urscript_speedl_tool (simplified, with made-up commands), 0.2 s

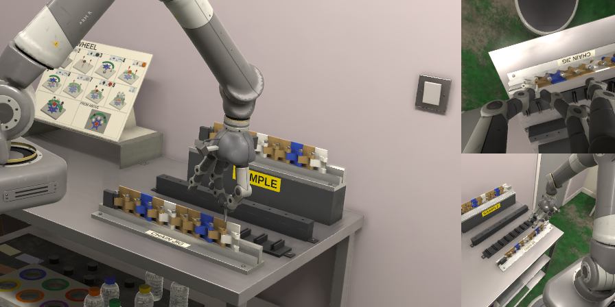R 39 625 1679, -4 100 5, -60 -6 80, 6, tips 0 -17 176, 30 98 176, 0 13 178, -30 98 175. Base. Camera 775, 2 29 96, 100 -8 0

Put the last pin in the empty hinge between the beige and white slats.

speedl(in_tool([-0.001, -0.002, 0.045, 0.00, 0.00, 0.00]), a=5)
rq_move(255)
set_thumb([0.000, 0.000, 0.000])
set_index([0.000, 0.000, 0.000])
set_middle([0.000, 0.000, 0.000])
set_ring([0.000, 0.000, 0.000])
set_base([0.000, 0.000, 0.00])
